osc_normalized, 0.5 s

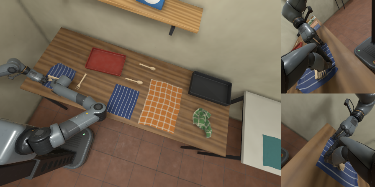R 438 25 34, 0 3 -100, 7 100 3, 0, tips 16 39 124, 24 49 124, 6 50 124, -13 41 59. L 447 165 36, 0 -3 -100, 7 100 -3, 0, tips 17 -42 124, 24 -51 125, 6 -46 124, -13 -41 59. Base. Camera 168 -585 1146, 35 -2 -94, 24 -96 11

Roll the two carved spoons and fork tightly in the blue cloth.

[0.016, 0.002, 0.019, 0.000, 0.000, 0.000, 1.00, -0.003, -0.006, 0.001, 0.000, 0.008, -0.001, 0.000, -0.008, 0.000, 0.002, -0.003, 0.027, 0.014, 0.001, 0.017, 0.000, 0.000, 0.000, 1.00, -0.008, 0.047, 0.016, 0.003, -0.035, 0.012, 0.000, -0.031, 0.008, 0.000, 0.000, 0.046, 0.000, 0.000, 0.000]
